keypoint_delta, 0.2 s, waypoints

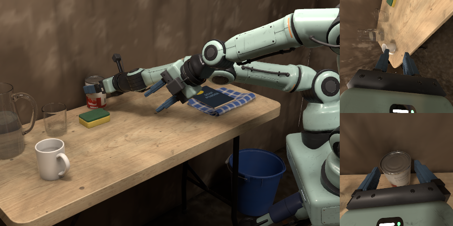R -264 618 1522, -72 35 60, 64 0 77, 94. L -32 469 1061, -68 66 31, 61 75 -27, 40. Camera 706, 0 43 90, 100 -1 0

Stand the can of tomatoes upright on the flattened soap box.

R487513513500500499499500500 L500500500
